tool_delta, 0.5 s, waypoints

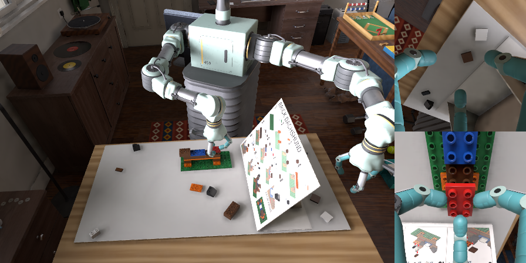R 38 822 759, 5 100 0, 46 -2 89, 31, tips 0 -26 133, 21 13 132, -16 10 130. L 468 712 504, 0 100 0, -38 0 -92, 66, tips 0 41 143, 35 -20 143, -35 -20 143. Base. Camera 906, -4 68 73, 100 5 0

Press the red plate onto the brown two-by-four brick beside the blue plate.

R500499507495491499485t500506497i494492495m500500500 L499500500t500500500i500500500m500500500
